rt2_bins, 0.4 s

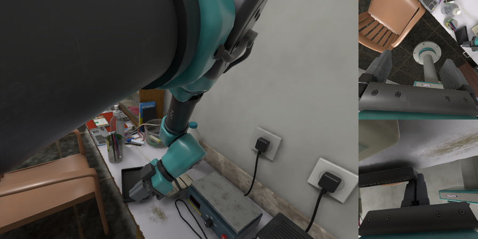R 574 -79 35, -50 54 -68, -74 -67 0, 1. L 676 302 443, 0 0 -100, 0 -100 0, 94. Camera 269 -307 461, 84 34 -43, 42 -90 10

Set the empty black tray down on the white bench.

0 128 128 123 130 128 127 255 128 128 128 128 128 128 0
